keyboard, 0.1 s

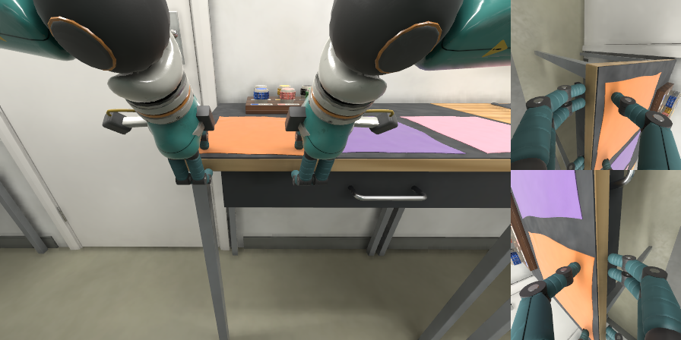R 80 152 318, -3 76 65, 2 65 -76, 40, tips 0 -31 145, 12 25 146, -12 26 146. L -92 151 316, 1 76 65, 0 -65 76, 37, tips 0 31 145, 12 -23 146, -12 -23 146. Base. Head 0 29. Camera 945, 0 48 88, 100 0 0

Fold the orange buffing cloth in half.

R> x17 index 0 -1 1 middle 0 -2 0 L> r1 s1 x18 thumb 0 1 0
